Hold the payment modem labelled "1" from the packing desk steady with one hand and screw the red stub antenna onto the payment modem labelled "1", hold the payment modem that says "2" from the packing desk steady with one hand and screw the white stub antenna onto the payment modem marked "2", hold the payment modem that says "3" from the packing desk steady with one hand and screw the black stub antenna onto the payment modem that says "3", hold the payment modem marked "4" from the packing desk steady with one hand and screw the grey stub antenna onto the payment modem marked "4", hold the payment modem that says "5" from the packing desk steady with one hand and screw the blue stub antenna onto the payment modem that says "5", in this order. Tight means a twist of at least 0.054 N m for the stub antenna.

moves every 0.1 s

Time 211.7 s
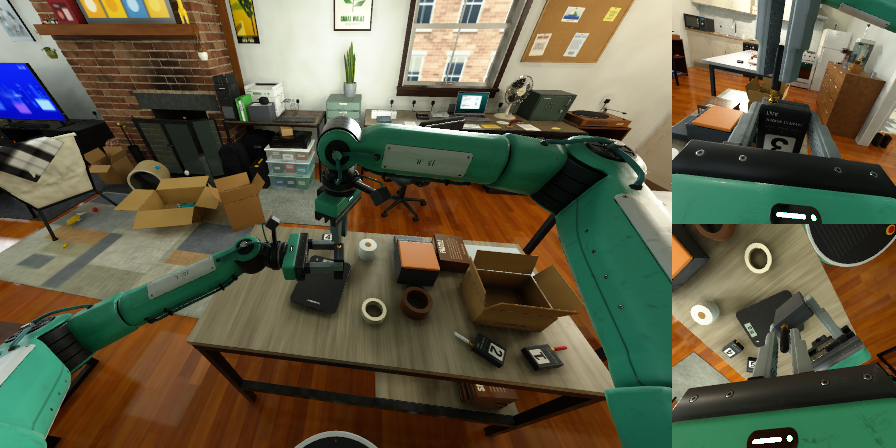C541 R501590343500600501452500412016e593542326 L503601340600501500500500400054e371608289 E500540

R500499499500485500500
R500500498500485500500
R500500498500485499500e494535507
R501499499500490500500e493548508
R502500500500496500500
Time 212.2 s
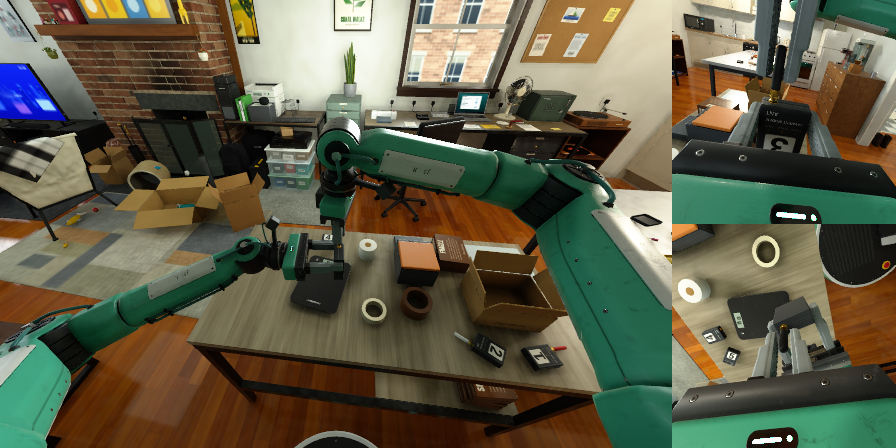C541 R501590343500600500476500403016e591553328 L503602340600501500500500400054e371609289 E500540

hold
hold
R500499498
hold
hold
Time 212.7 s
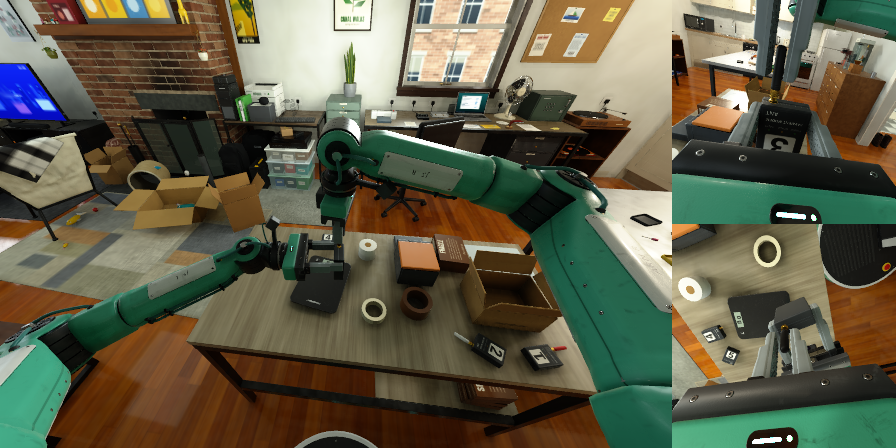C541 R501590343500600501477501403016e591554328 L503602340600501500500500400054e371609289 E500540

R500500499e498507501
hold
hold
R500499499
hold
R501499499500500500497
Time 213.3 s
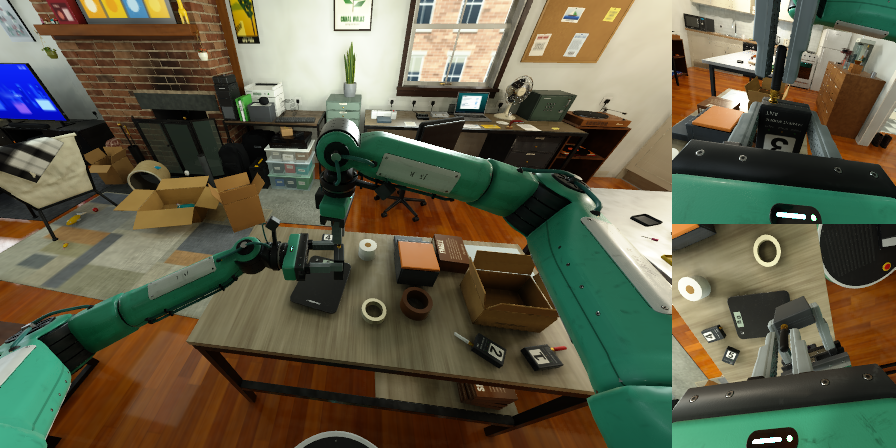C541 R500590343500600501477501403016e590556328 L503602340600501500500500400054e371609289 E500540

R501499499
R501499499500500500497
hold
R501499499500500500497
hold
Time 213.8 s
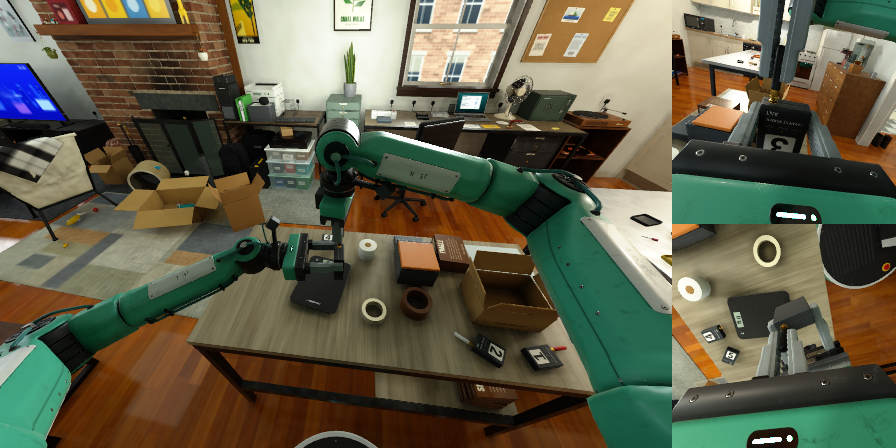C541 R501590343500600500477500403009e590556328 L503602340600501501501500400054e371609289 E500540

R501499499501508500500e502492499
R501499499501530500500e503483498
R501499499501550501500
R501499499500559501500e503490498
R501499499500560500500
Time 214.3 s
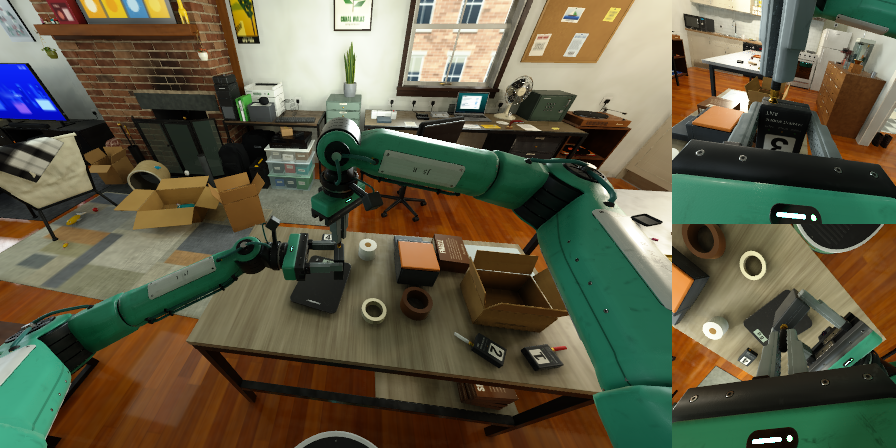C541 R501590343500600500432500427009e592550327 L503602340600501500500501400054e371609289 E500540

R500499499501561500500
R500499499501561500500
R501499498501560500500
R501499498501560500500
R500499499500560501500
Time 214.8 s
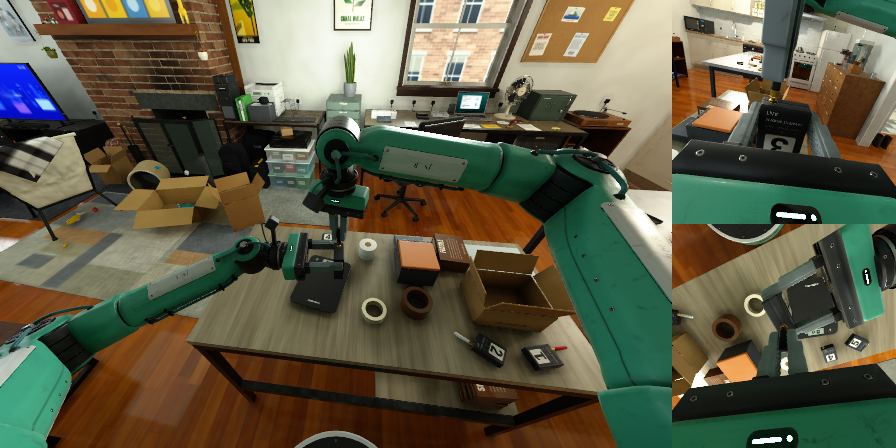C541 R501590343500600500408500540009e592546327 L503601340600500500500501400054e371609288 E500540

R500499499500560501500
R500499499501560500500e499490499
R500499498501561500500
R500499498500561500500
R500499499500560500500
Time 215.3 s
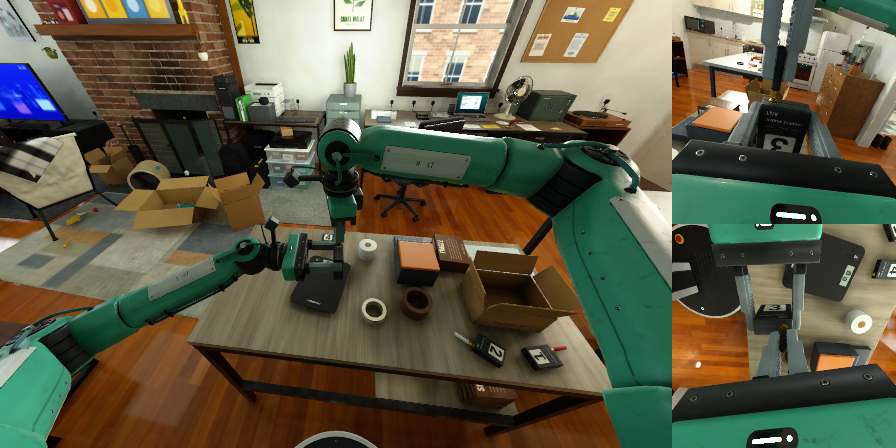C541 R501590343499600500496500600009e593543326 L503602340600499501501500400054e371609288 E500540

R500499499500560500500
R500499499500561500500e500489498
R500499499501561500500
R500499499501560500500
R500499499500560501500
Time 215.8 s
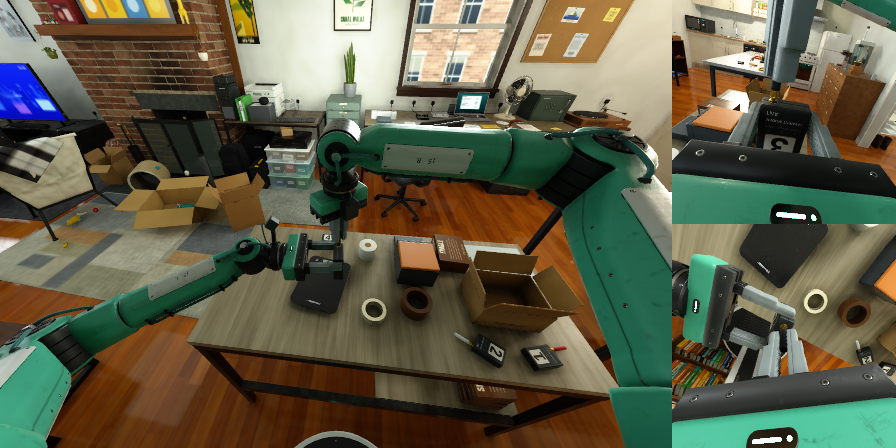C541 R501590343499600500588500547009e593538325 L503602340600500501501500400054e371609288 E500540

R501499500500561501500
R501499500500560500500e498488497
R501499499500560500500
R500498499500561500500
R501498499500561500500
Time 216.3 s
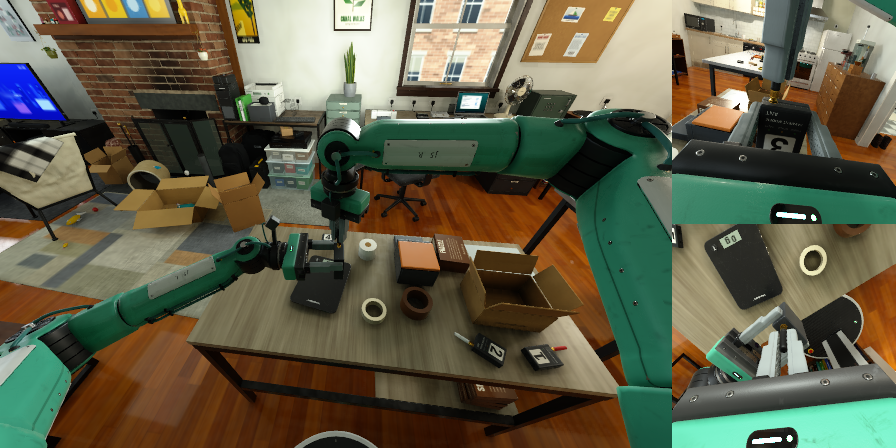C541 R501590343499600500587501451009e593531323 L503602340600500501501500400054e371609289 E500540

R501499500501560500500
R501499500500555500500
R501499499500538500500
R501499499500521500500
R501499499500514500500
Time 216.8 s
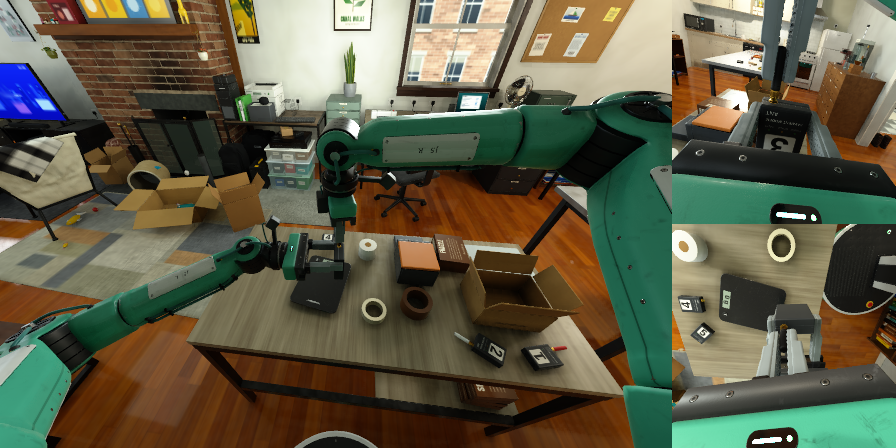C541 R500590343499600501513501401009e592527322 L503602340600500500500500400054e371609289 E500540

R501499499500513500500
R500499498500513499500e495486496
R500499498500513499500e485452483
R500498498500513500500e476433473
R501498498500513500500e471438470
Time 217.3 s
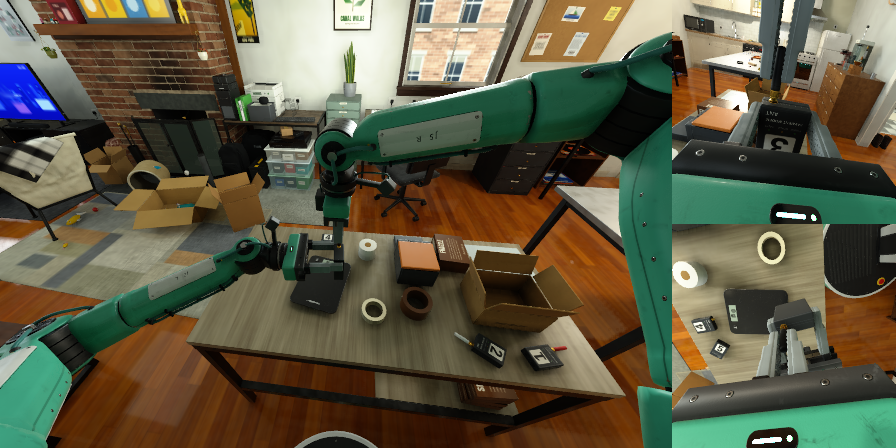C541 R500590343500600500488500401009e586509315 L503602340600500500500500400054e371609288 E500540

R502498499500512500500e472455475
hold
hold
R502499500500500499500
hold
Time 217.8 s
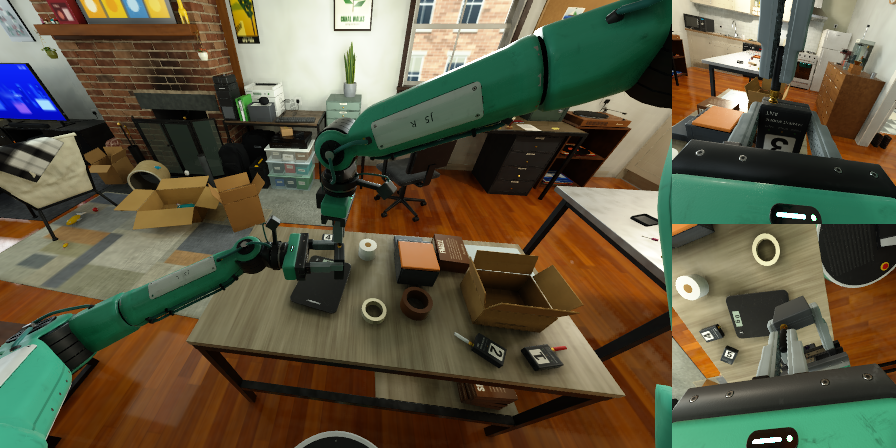C541 R500590343499600500478500403009e580497308 L503602340600500500500500400054e372609289 E500540

R501498498501500499507
hold
R501499498500500500500
R501500499
R501500499500493500500
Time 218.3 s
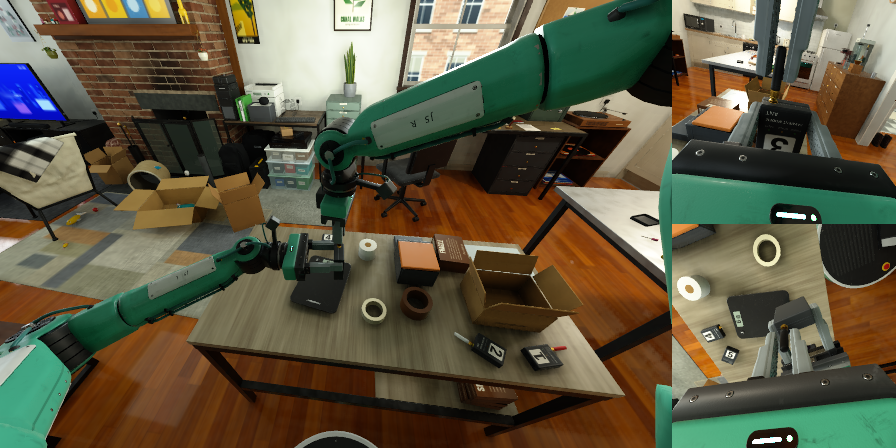C541 R501590343500600501477501403016e580497308 L503602340600501500500500400054e371609289 E500540

R501499499500471500500
R501499499500450500500e511518512
R501500499500442500500
R501500499500441500500
R501500499500440500500
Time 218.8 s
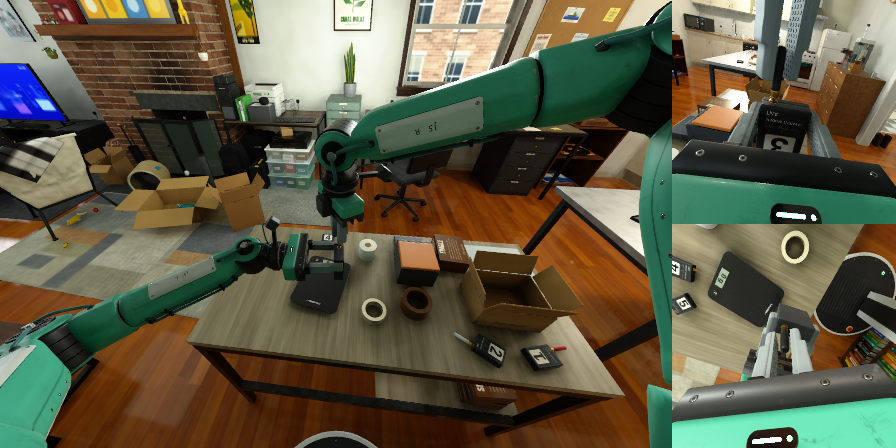C541 R500590343499600501557501418016e585506313 L503602340600501500500500400054e371609289 E500540

R501499499500440500500
R500499498501441500500
R500499499501441500500e505518508
R501499499500440500500
R501499498500440500500
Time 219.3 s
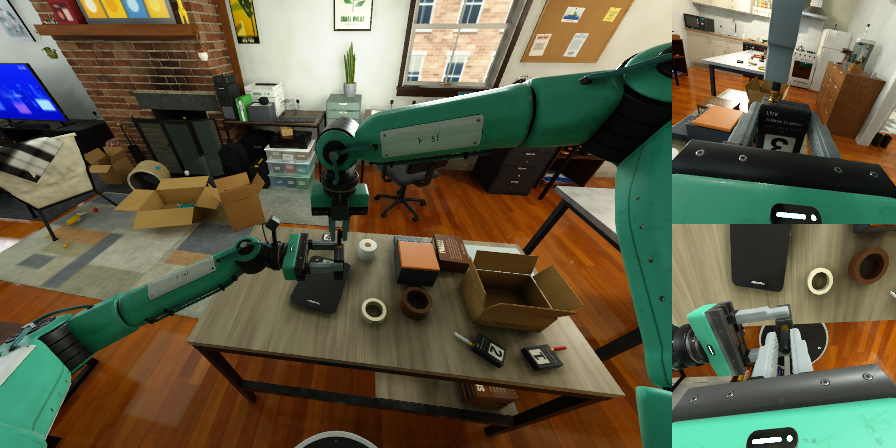C541 R500590343499600500599501514016e590516318 L503602340600501500500500400054e371609289 E500540

R501500499500441500500
R501500499500441500500e502517507
R501499499500440500500
R500499498500440500500
R500500498500441500500e500516506
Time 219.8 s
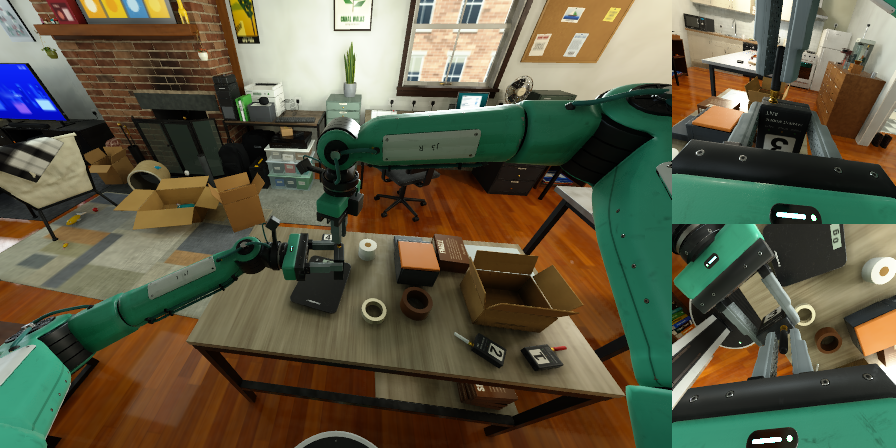C541 R501590343499600500532500595016e592526321 L503602340600501500500500400054e371609289 E500540

R501500499500441500500
R501499499500440500500
R501499499500440500500e500512504
R501499499500441500500
R500499498500441500500
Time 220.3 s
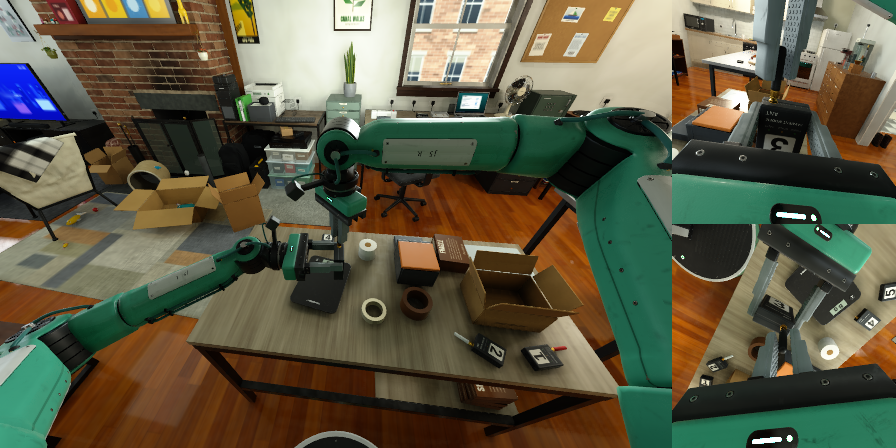C541 R501590343500600500430500571016e592532323 L503602340600501500500500400054e371609289 E500540

R500499499500440500500
R501500499500440499500e499510503
R501499499500441499500
R501499499500441500500
R501499499500441500500
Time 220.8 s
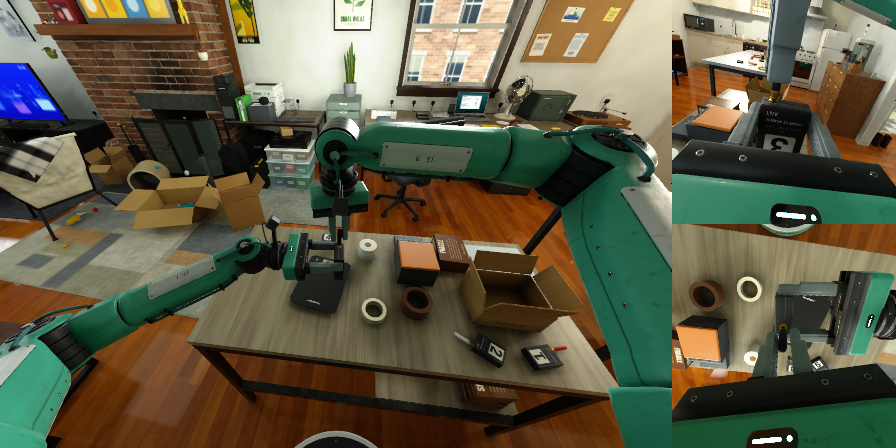C541 R501590343500600500405500469016e592538325 L503602340600500500500500400054e371609289 E500540

R501500499500440500500e500509502
R500500499500440500500
R500499499500448500500
R501499498500470500500
R501499498501490500500
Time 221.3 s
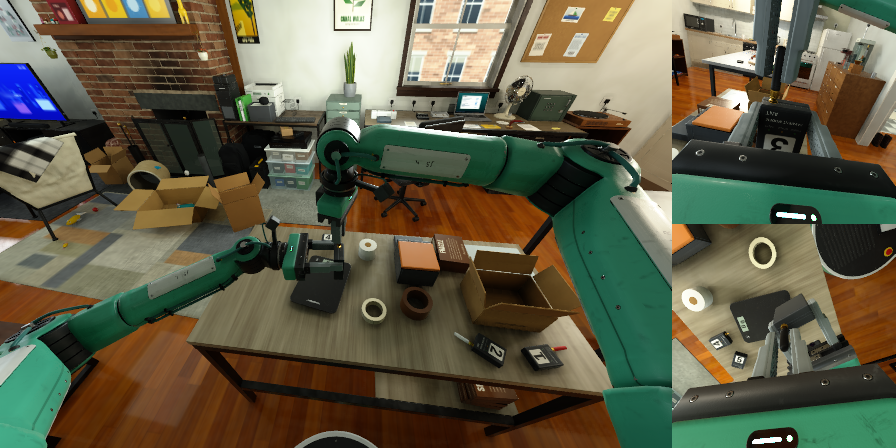C541 R500590343500600500467500406016e592543326 L503602340600501500500500400054e371609289 E500540

hold
hold
R501499499500500500494
hold
R501499499500501500497
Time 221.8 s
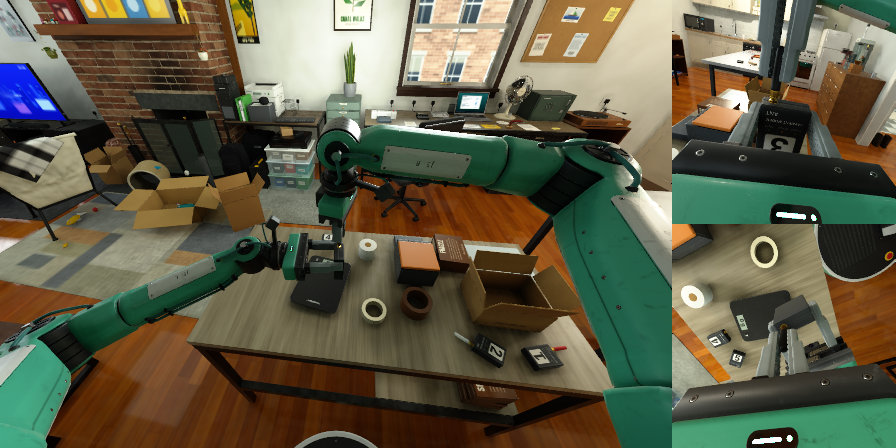C541 R501590343500600501469501405010e593543326 L503602340600501500500500400054e371609289 E500540

hold
R500499499500507500500
R500499499500528500497
R501499499500549500500e498492499
R501499499500557500500
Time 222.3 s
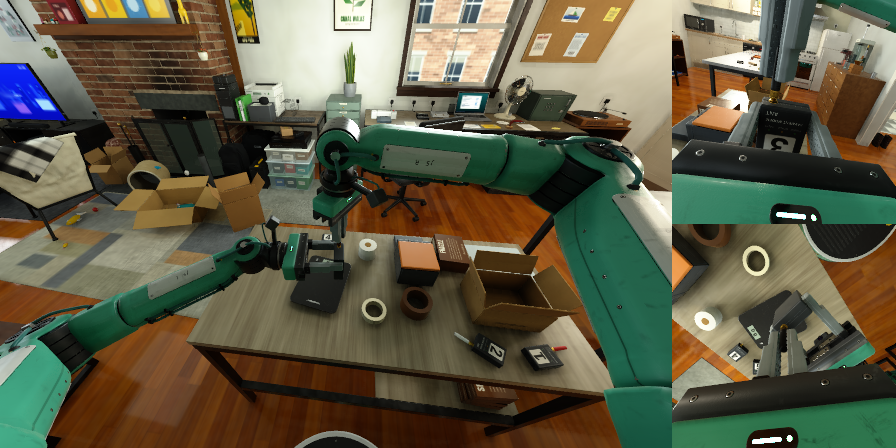C541 R501590343500600500435500424009e592541326 L503602340600500500500500400054e371609288 E500540

R501499499501559500500
R501499499501559500500e499490498
R501499499500559501500
R501499498500559500500
R500499499500559500500e498489498
